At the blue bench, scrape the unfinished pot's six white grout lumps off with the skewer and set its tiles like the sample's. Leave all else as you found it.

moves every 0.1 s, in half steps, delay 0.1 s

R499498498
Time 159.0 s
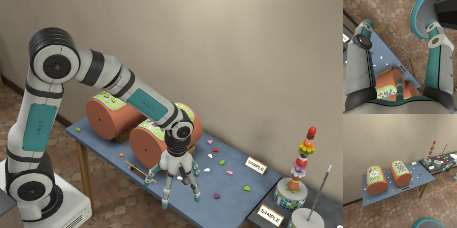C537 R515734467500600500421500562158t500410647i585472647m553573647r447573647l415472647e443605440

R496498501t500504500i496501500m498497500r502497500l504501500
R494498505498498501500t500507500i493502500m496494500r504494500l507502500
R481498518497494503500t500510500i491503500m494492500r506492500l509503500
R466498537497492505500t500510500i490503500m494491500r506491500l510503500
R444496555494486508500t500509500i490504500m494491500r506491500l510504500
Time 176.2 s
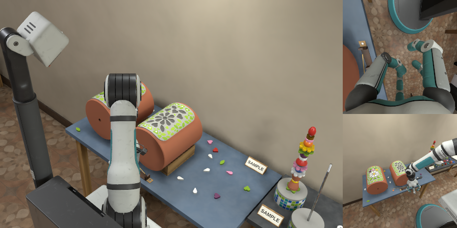C537 R468788534498596470401501512044t500509617i538488646m524533646r476532646l462487646e475655481

Rt500498503i504499501m502502501r498502501l496499501
R500498497t500483518i516495503m509512504r492512504l484495503
Rt500456532i548484499m517524504r483524504l452484499
Rt500419529i562480489m525535500r475535500l438480489
Rt500420513i553483484l447483484
Rt500443499m514519496r486519496
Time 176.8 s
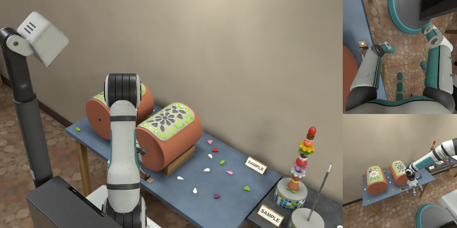C537 R468788534498596471401501512114t500452652i588471645m543560650r457559650l412471645e475655481

Rt500473494i513496491l487496491
Ri509497492l491497492
Rr499502499
hold
hold
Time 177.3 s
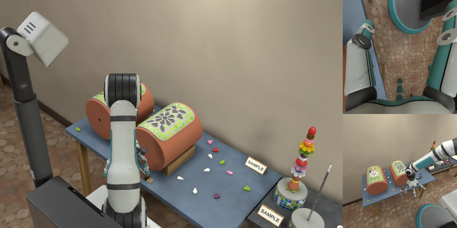C537 R468788534498596471401501512158t500410647i611464630m553572647r447572647l389464630e475655481

R502504499t500506500m498498500r502497500
R503512500t500510500m496495500r504494500
R507530505t500512500m494492500r506492500
R512548511t500510499m494492499r506492499
R516566516t500507499m494492499r506492499
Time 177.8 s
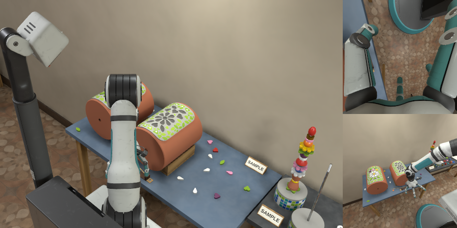C537 R469793535498595470401501512145t500421647i612464629m548566647r452566647l388464629e475657483

R516574516t500505500m494492500r506491500
R514566514t500505500m494492500r506491500
R513550510t500505500m494491500r507491500
R508528506t500506500m494491500r507491500
R504512502t500507500m493491500r507490500
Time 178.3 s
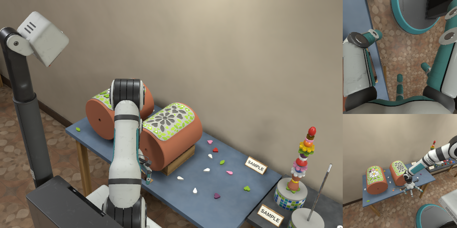C537 R473810539497595470401501512118t500430646i612464629m539553647r462553646l388464629e476668495

Rt500508500m493491500r507490500
Rt500508500m493491500r507490500
Rt500508500m493490500r507490500
Rt500508500m493490498r507490497
Rt500509500m493490494r507490493
